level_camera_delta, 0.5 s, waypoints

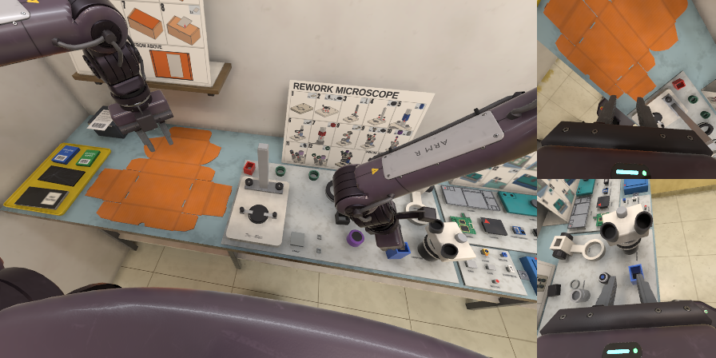R 337 557 212, 65 76 3, -7 10 -99, 35. L -276 410 397, 0 100 0, 85 0 52, 36. Base. Camera 673, 0 82 57, 100 0 0

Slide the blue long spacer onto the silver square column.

R529516482489492490500 L499498502500500500500 B500500500
